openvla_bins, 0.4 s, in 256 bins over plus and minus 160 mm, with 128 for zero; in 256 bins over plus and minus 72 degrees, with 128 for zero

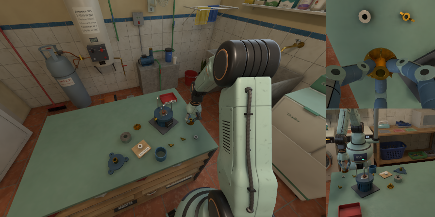R 185 73 802, 0 71 71, -94 -25 24, 18, tips 0 -17 146, 15 9 146, -14 9 146. Base. Camera 1573, 0 -70 -71

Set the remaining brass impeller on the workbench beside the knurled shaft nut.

132 176 174 128 128 128 5 128 128 128 128 128 128 128 128 128 128 128 128
